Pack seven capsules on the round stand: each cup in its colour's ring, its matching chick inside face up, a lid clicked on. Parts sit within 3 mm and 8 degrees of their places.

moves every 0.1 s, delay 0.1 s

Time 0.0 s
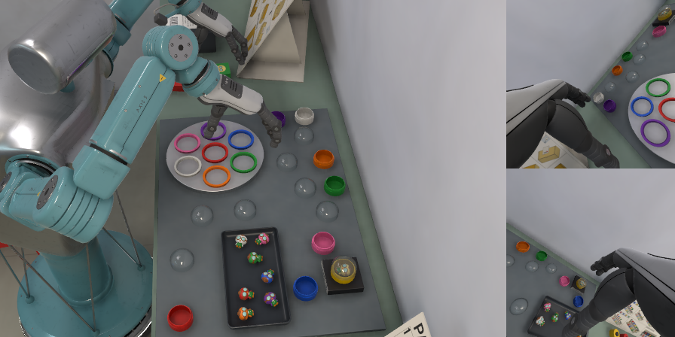C549 R495679429500600500600500491096t515488623i521606624m504606625e433668380 L479709523500600500400500509096t515512623i521394624m504394625e446683594

hold
B500497500
B501489501
B502478501
B503467501
B504457502
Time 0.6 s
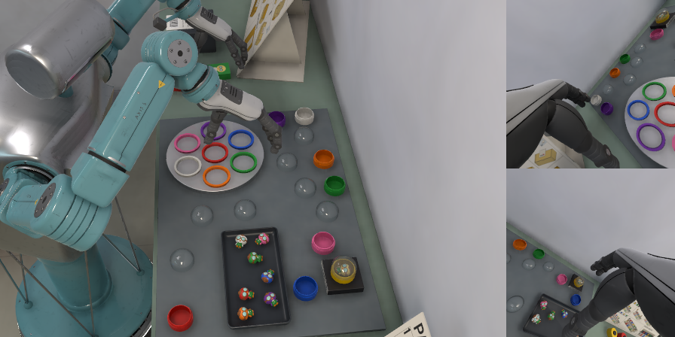C549 R495679423500600500600500491096t515488623i521606624m504606625e433668376 L479709517500600500400500509096t515512623i521394624m504394625e445683590

B505449503
B505443503
B505438503
B506435503
B506434503
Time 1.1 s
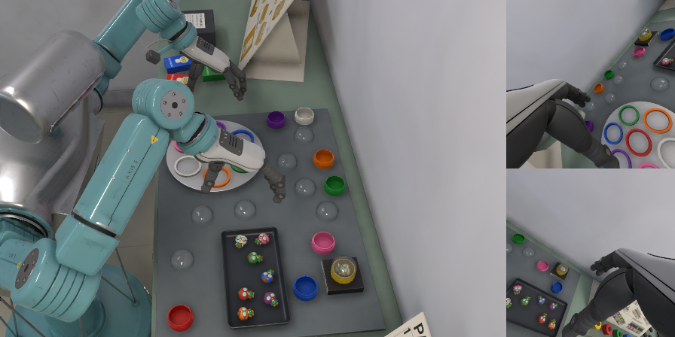C549 R496679394500600500600500492096t515488623i521606624m504606625e434668348 L478709488500600500400500508096t515512623i521394624m504394625e444683562

B506435503
B506438503
B505443503
B504449503
B504457502
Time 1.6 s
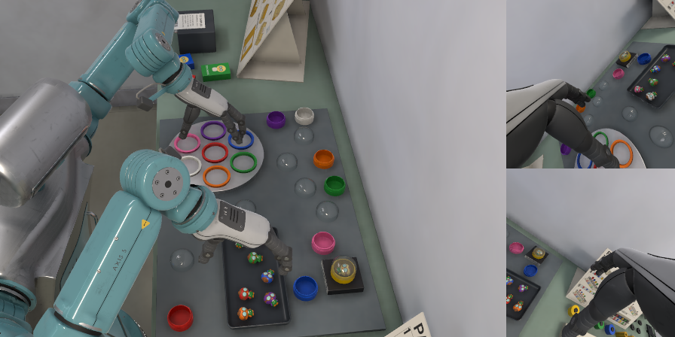C549 R497680361500600500600500493096t515488623i521606624m504606625e436668314 L479709454500600500400500507096t515512623i521394624m504394625e443683528

B503466501
B502476501
B501487501
hold
hold
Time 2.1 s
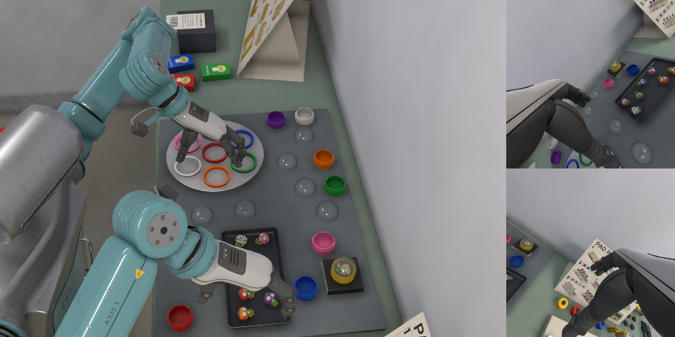C549 R498679347500600500600500494096t515488623i521606624m504606625e437668297 L479709441500600500400500506096t515512623i521394624m504394625e443683512

hold
hold
hold
hold
hold
R499494500e508505501 L499494500e507504498
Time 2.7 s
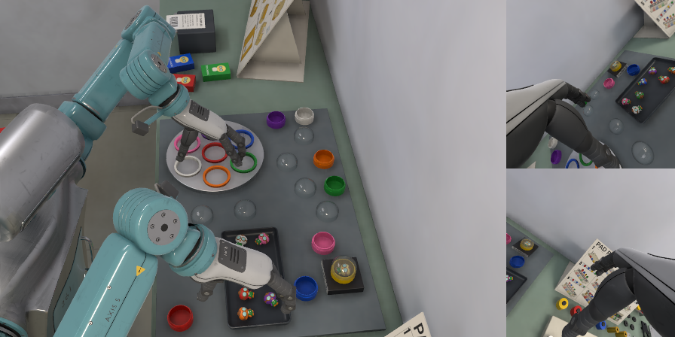C549 R498679348500600500600500494096t515488623i521606624m504606625e437668297 L479709441500600500400500506096t515512623i521394624m504394625e443683512

R497485500500500499500e516506504 L498486500500500499500e512504495
R497478501e517502508 L498479500e513500493
R498475501e515498512 L499475500e511496491
R501476500e514497515 L500476500e511496489
R503482499e513499514 L502481500500500501500e510498490
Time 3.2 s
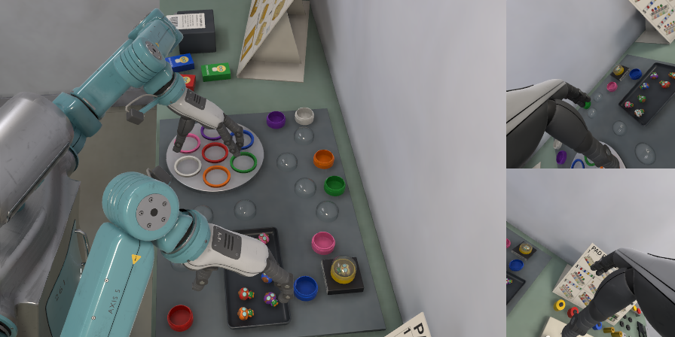C549 R496671348501600500600499494096t515488623i521606624m504606625e443668300 L478700441501600500400501506096t515512623i521394624m504394625e448683509

R503490500500500501500e509499510 L503489500e507502491
R502497500e505500504 Le506504494
hold
R501502500
R501500500
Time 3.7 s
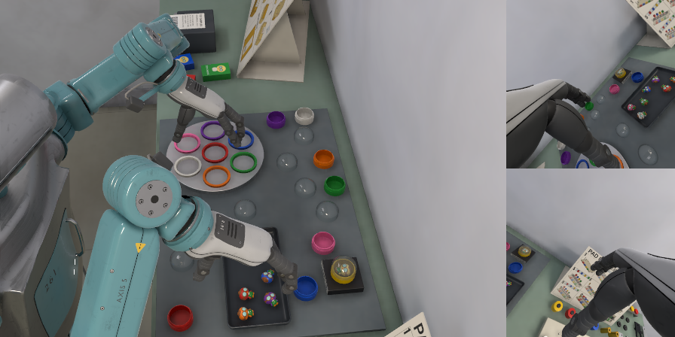C549 R497666348500600500600500494096t515488623i521606624m504606625e447668304 L478695441500600500400500507096t515512623i521394624m504394625e451684506

L500499500
L499501498t500496501i500504501m500504500
L499506494500501500500t500490501i500510501m500510500e499498501
L498513487500504500500t500490501i500512501m500512500e498495500
L495519478500506500500t500488500i500512500m500512500e499492499
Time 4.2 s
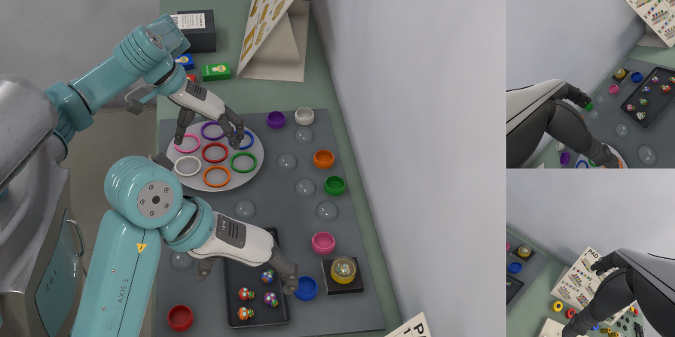C549 R498666348500600500600500494096t515488623i521606624m504606625e447668304 L478696440500600500400500507094t515508624i521400625m504398625e451684505

L493524470500509500500t500488500i500511500m500512500e502490493
L492527463500511500500t500497500i500501500m500501500e509494486
L491528459499511500500t500483500i500510500m500506500
L490530457499512500500t500496500i500503500m500504500
L490530457500512500500t500488500i500507500
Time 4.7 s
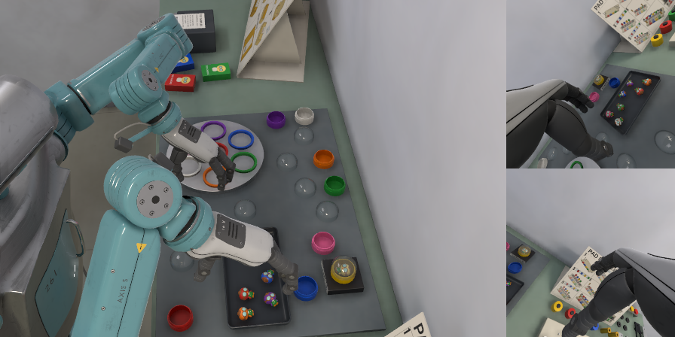C549 R498666348500600500600500494096t515488623i521606624m504606625e447668304 L475709424500600500403500523066t515493625i521413626m504411625e455681500

L490531457500512500500t500504500i500499500
L491531457499512500500
L491532458499512500500
L491531458500511500500
L490531457500512500500
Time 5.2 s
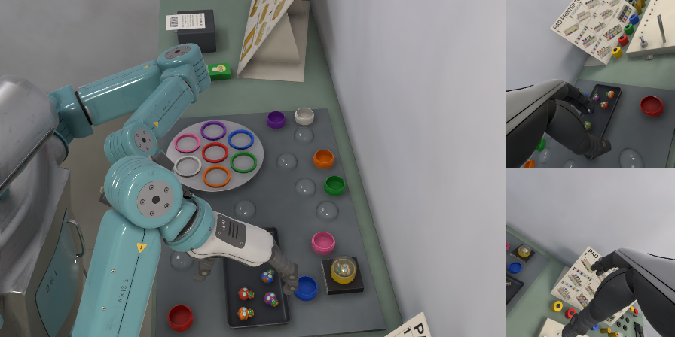C549 R498666348500600500600500494096t515488623i521606624m504606625e447668304 L470725401500600500410500544059t515490625i521417626m504415625e465688483

L490531459499512500500
L492531464499510500500
L494529471499508500500
L495523480500506500500
L497515488
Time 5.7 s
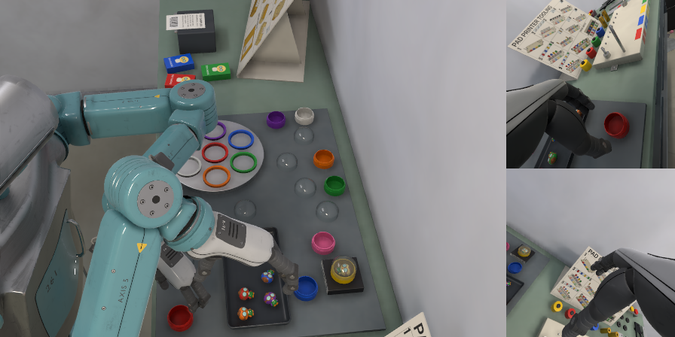C549 R498666348500600500600500494096t515488623i521606624m504606625e447668304 L465742381500600500420500560060t515490625i521416626m504415625e470698465

L499507495499501500500
hold
hold
hold
hold
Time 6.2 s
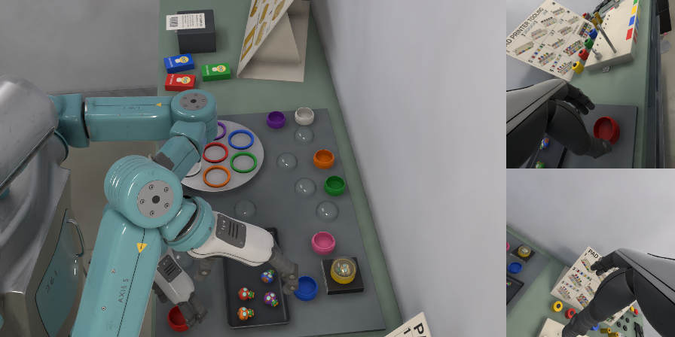C549 R498666348500600500600500494096t515488623i521606624m504606625e447668304 L464746378500600500422500562060t515490625i521416626m504415625e471701463

L500508501
L501516501
L501518501
L500515501500501499500t500498500i500502500m500503500
L500510501t500493500i500507500m500508500
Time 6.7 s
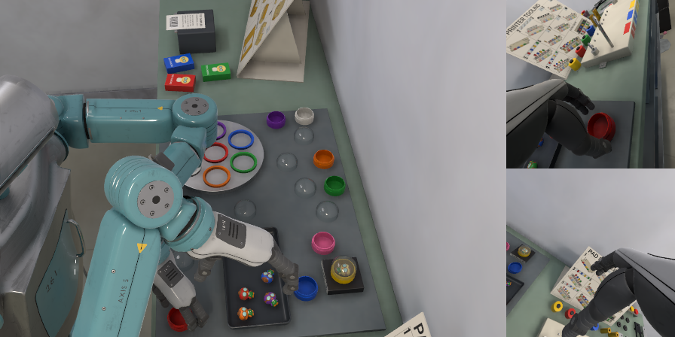C549 R498666348500600500600500494096t515488623i521606624m504606625e447668304 L465752378500600500422500562060t515490625i521416626m504415625e470704463

L500505500t500498500i500503500m500504500
Lt500496500i500503500
Lt500499500i500502500m500502500
L500500500t500496500i500505500m500505500
Lt500496500i500505500m500505500
Lt500495500m500504500
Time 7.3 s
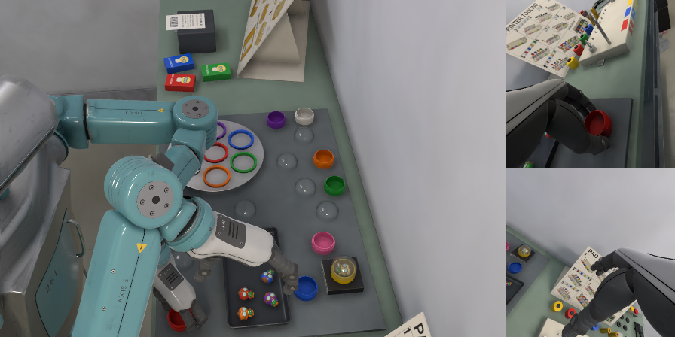C549 R498666348500600500600500494096t515488623i521606624m504606625e447668304 L465754378501600500422500563048t515485625i521423626m504423625e470706464

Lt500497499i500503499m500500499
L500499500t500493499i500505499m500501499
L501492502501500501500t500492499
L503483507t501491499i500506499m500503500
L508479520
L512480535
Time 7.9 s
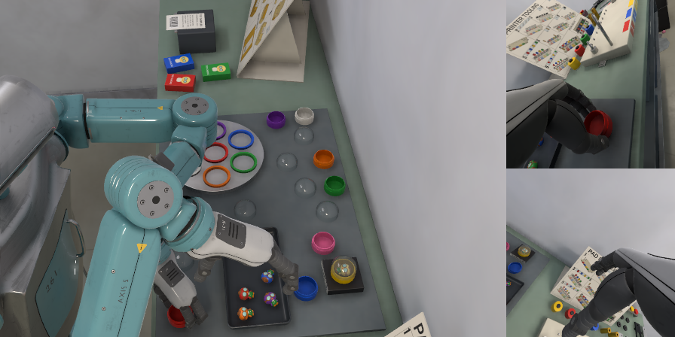C549 R498666348500600500600500494096t515488623i521606624m504606625e447668304 L465750380500600501422499563044t515484624i521425625m504425625e470704465

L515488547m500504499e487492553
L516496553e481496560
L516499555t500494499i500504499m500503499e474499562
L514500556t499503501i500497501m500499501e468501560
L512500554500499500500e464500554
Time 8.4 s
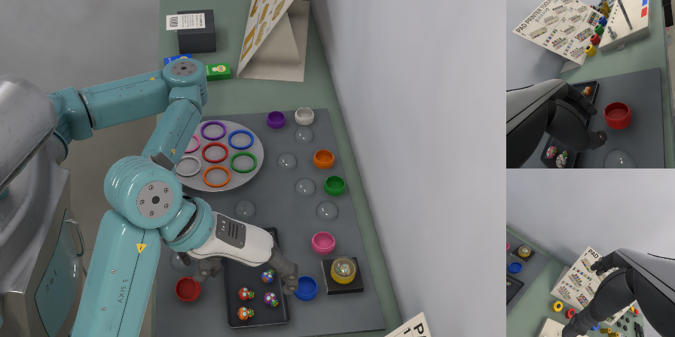C549 R498666348500600500600500494096t515488623i521606624m504606625e447668304 L473745404500600500422500563031t516476624i521431624m504428624e462701492

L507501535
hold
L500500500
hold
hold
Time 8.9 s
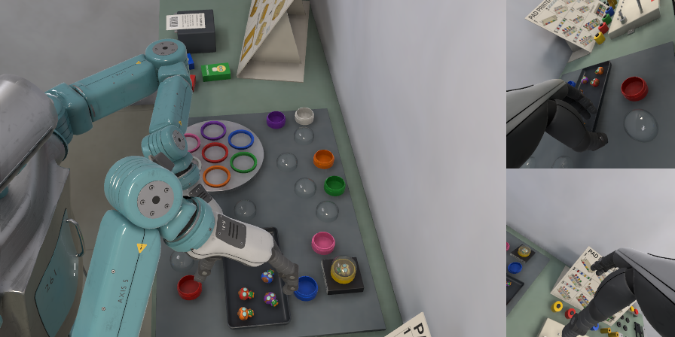C549 R498666348500600500600500494096t515488623i521606624m504606625e447668304 L476745418500600500422500563038t515479625i521427626m504427625e452701507

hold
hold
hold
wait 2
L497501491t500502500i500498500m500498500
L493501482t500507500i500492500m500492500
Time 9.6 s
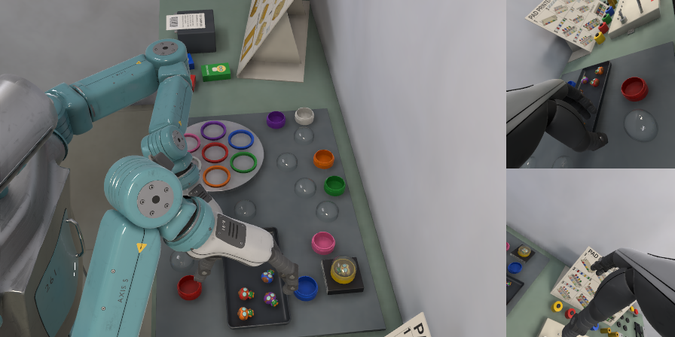C549 R498666348500600500600500494096t515488623i521606624m504606625e447668304 L476745418500600500422500562038t515480625i521427626m504427625e452701507

L490501474t500511500i500489500m500489500
L489501469
L489502467
L488502467
L490502471
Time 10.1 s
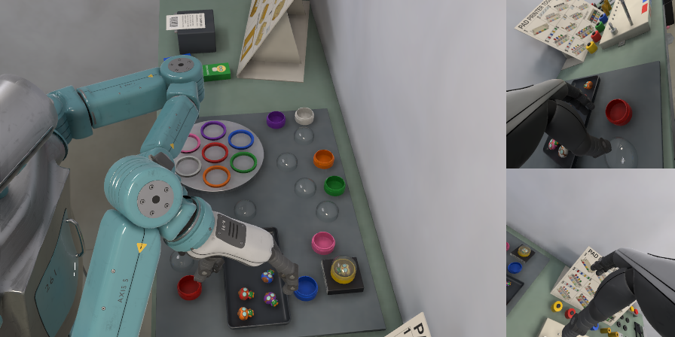C549 R498666348500600500600500494096t515488623i521606624m504606625e447668304 L470746403500600501422499562059t515490625i521416626m504416625e462702493

L492501477e511498476
L495501488
L498500496
hold
hold
L501508500499501499500
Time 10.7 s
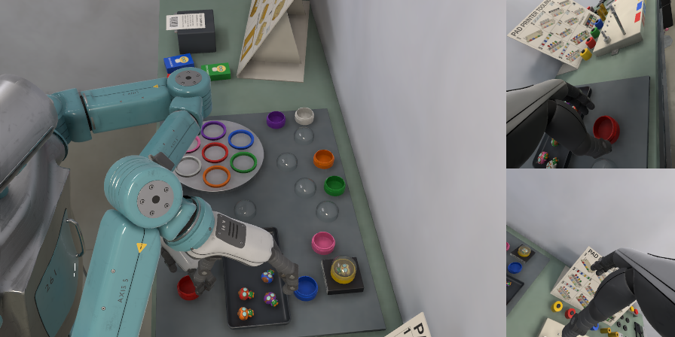C549 R498666348500600500600500494096t515488623i521606624m504606625e447668304 L467746395500600500422500562060t515491625i521416626m504416625e467702482

L501516501
L501518501
L500514500t500497500i500502500m500503500
L500509500t500491500i500508500m500509500
L500505500t500498500i500501500m500501500
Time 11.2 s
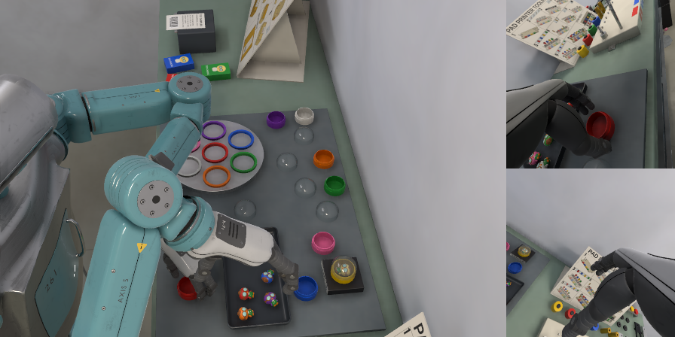C549 R498666348500600500600500494096t515488623i521606624m504606625e447668304 L468752395501600500422501563059t515490625i521416626m504416625e466706483

Lt500495499i500503499m500501499
L500501500t500499500i500503500m500503500
Lt500496500i500505500m500505500
L500500500t500496500i500505500m500505500
Lt500500499i500501500m500501500
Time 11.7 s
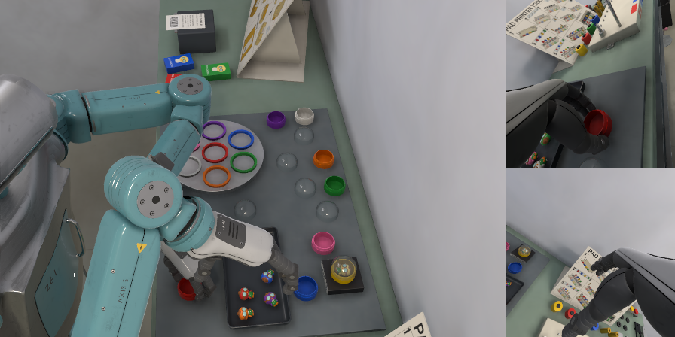C549 R498666348500600500600500494096t515488623i521606624m504606625e447668304 L468754395501600500422501563046t515484625i521422625m504423625e466707483

Lt500496500i500502500
L500499500t500492499i500504499m500502499
L500494500
L500488501500500501500t501492499i500506499m500503499
L501480506
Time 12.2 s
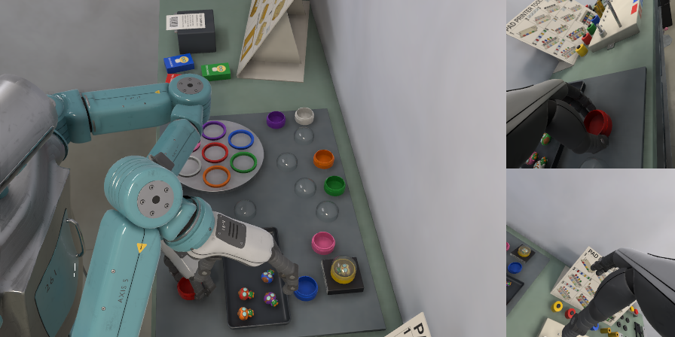C549 R498666348500600500600500494096t515488623i521606624m504606625e447668304 L468753395501600500422501563044t515483624i521423625m504424625e466707483

L504475513m500503500
L506478525e489483527
L508484536e481487540
L510491547
L511497553
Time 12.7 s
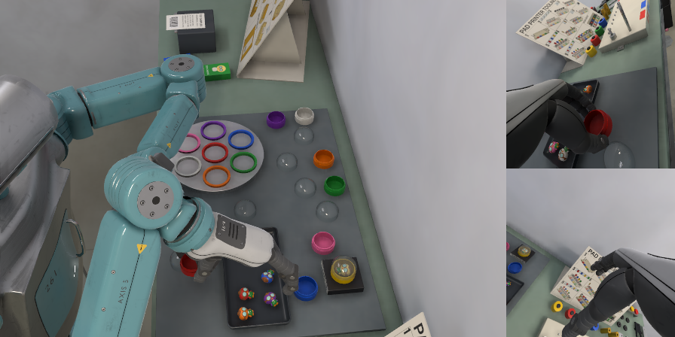C549 R498666348500600500600500494096t515488623i521606624m504606625e447668304 L470743405500600499422500563044t515483624i522424625m504424625e461700494

L510501555
L509501555
L507503555
L506504556
L506504556501499500500
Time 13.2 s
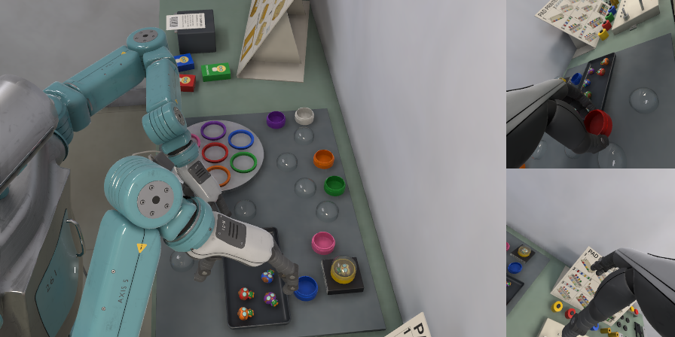C549 R498666348500600500600500494096t515488623i521606624m504606625e447668304 L475742434500600499422500563044t515483624i522424625m504425625e438701520

L505505555
L503505555
L502505555
L501504555
L500504553
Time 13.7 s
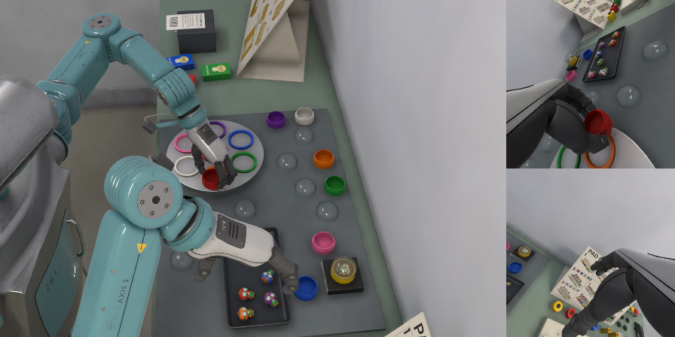C549 R498666348500600500600500494096t515488623i521606624m504606625e447668304 L477744460500600499422500562044t515483624i522424625m504425625e410700532

L499504549
L499505542
L499504530e485501501
L499503518
L499501508
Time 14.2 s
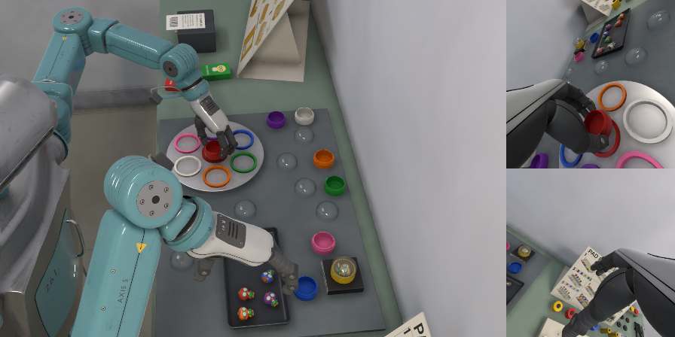C549 R498666348500600500600500494096t515488623i521606624m504606625e447668304 L477747486500600499422500562044t515483624i522424625m504425625e395698533

hold
hold
hold
L500505499
L500509499501500500500
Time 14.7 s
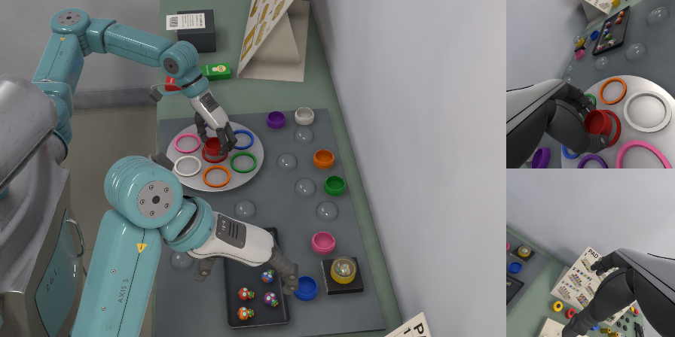C549 R498666348500600500600500494096t515488623i521606624m504606625e447668304 L477747488500600500422500562044t515483624i522424625m504425625e394699533

L500508499
L500505500t500494500i499504500
L500504500t500498500i500501500m500501500
Lt500501500i500499500m500499500
Lt500501500m500498500
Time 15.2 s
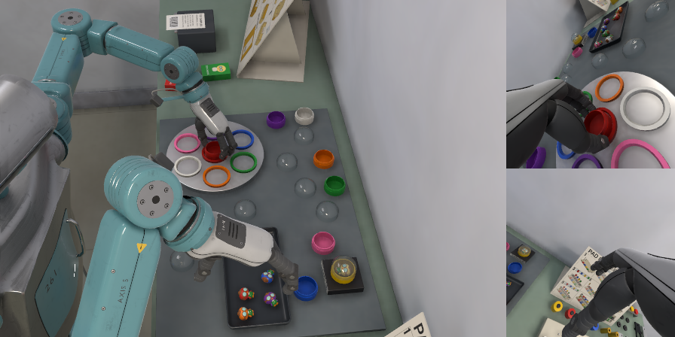C549 R498666348500600500600500494096t515488623i521606624m504606625e447668304 L477751488500600500422500562045t515484625i521424625m504425625e394699533

Lt500502500i500498500m500497500
Lt500502500i500497500m500497500
L500499500m500497500
L500493500t500505500i500495500m500492500
L502486499
L508482497m500496500
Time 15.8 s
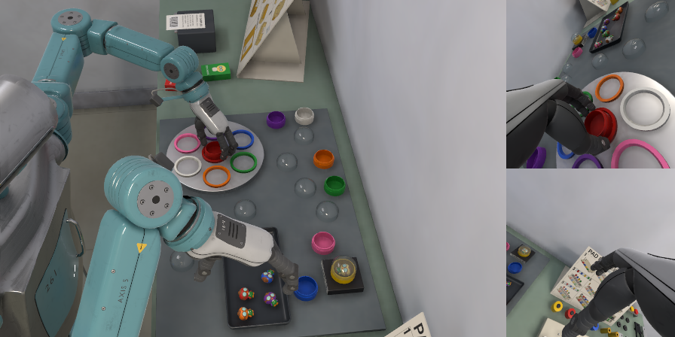C549 R498666348500600500600500494096t515488623i521606624m504606625e447668304 L476750488500600500422499562053t515487625i522419625m504419625e394699533

L517483494
L531490489500498500500
L543497484
L549502482500497500500
L551502482500497499500
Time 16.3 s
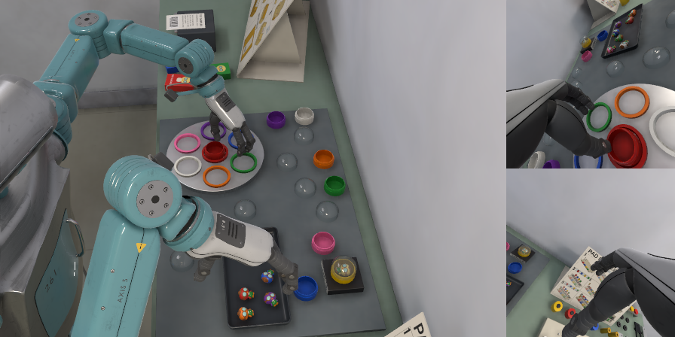C549 R498666348500600500600500494096t515488623i521606624m504606625e447668304 L489743484499600501421499561059t515490625i522417625m504415625e408700532

L551502482500497499500e549503483
L550503482500497499500i500499500e547500480
L550502482500497499500
L551502482
L551502482500498499500
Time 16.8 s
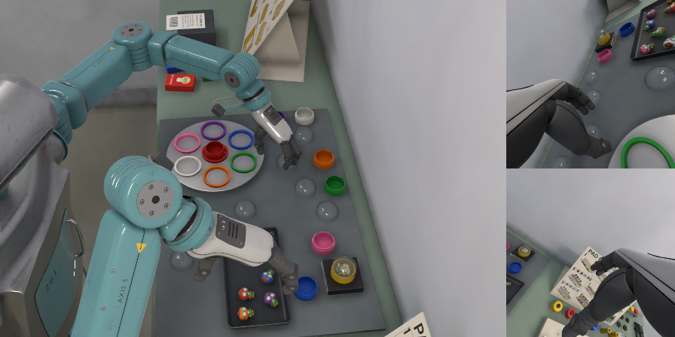C549 R498666348500600500600500494096t515488623i521606624m504606625e447668304 L515744474499600500418499557060t515490625i522416625m504415625e434701523

L550503483500497499500
L550503483501497499500
L547503484501497499500
L537502487
L525501492500498499500
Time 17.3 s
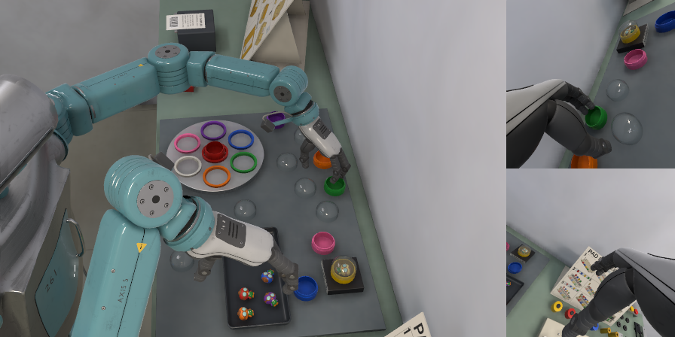C549 R498666348500600500600500494096t515488623i521606624m504606625e447668304 L541746465499600500415499553060t515490625i522416625m504415625e455703503

L512501497
hold
L501500500
hold
L500500500
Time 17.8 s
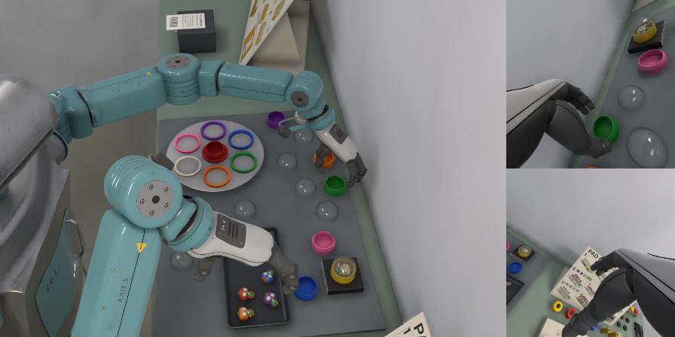C549 R498666348500600500600500494096t515488623i521606624m504606625e447668304 L548746463500600500414500552060t515490625i522416625m504415625e460703496

L500502501e499497501
L500508501
L500514500
L500517500
L501515500t500498500i500503500m500503500
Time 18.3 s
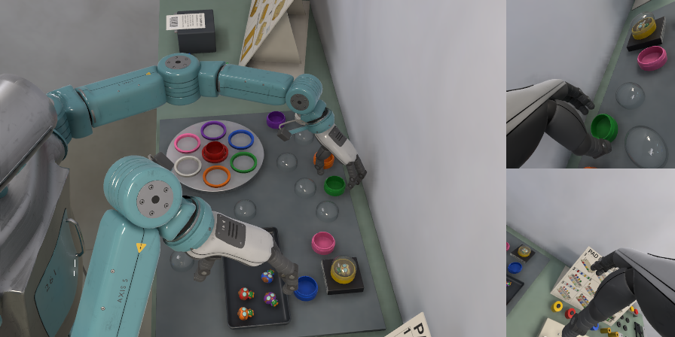C549 R498666348500600500600500494096t515488623i521606624m504606625e447668304 L548749463500600500414500552060t515490625i522416625m504415625e460703496

L501509500t500492500i500509500m500508500
L500505500t500499500i500501500m500501500
Lt500495500i499503500m500501500
Lt500499500i500502500m500502500
Lt500496500i500505500m500505500
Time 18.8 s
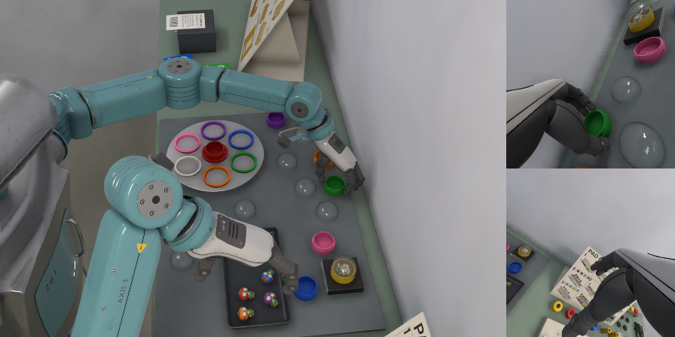C549 R498666348500600500600500494096t515488623i521606624m504606625e447668304 L548753463500600500414500552052t515487625i521420625m504419625e460706496

Lt500496500i500505500m500505500
Lt500495500i500501500m500505500
Lt500497499i500502500m500500499
L500499500t501493499i500504500m500500499
L500495500i500505500
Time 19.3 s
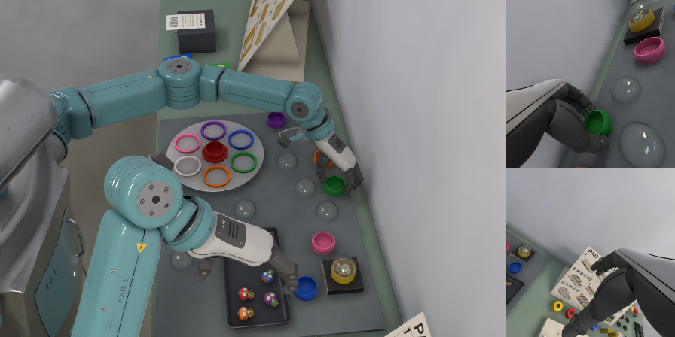C549 R498666348500600500600500494096t515488623i521606624m504606625e447668304 L548753463500600500414500552045t515484625i521423625m504424625e460706496

L499489500t500492499i499506499m500503500
L493481502500501500500i499507499
L485477505
L473479510500502500500t501492499i500506499
L462485513500503500500
